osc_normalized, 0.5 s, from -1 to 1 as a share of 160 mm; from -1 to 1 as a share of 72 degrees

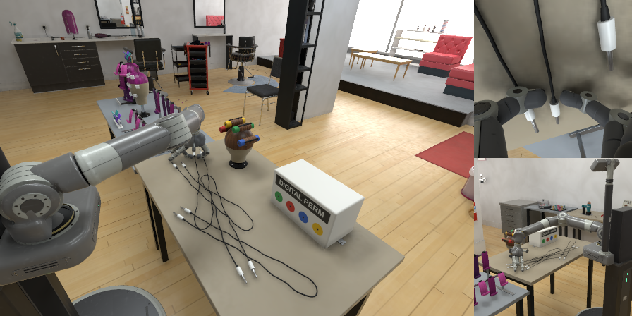R 568 539 4, 1 20 -98, -95 30 5, 17, tips 0 -21 157, 30 125 157, 0 20 160, -30 125 157. Camera 346 -621 724, 32 79 -52, 93 -36 3

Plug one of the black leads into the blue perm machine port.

[0.000, 0.000, 0.000, 0.000, 0.000, 0.000, 0.90, 0.000, 0.035, 0.005, 0.000, 0.000, 0.000, 0.000, -0.036, 0.006, 0.000, 0.000, 0.000]
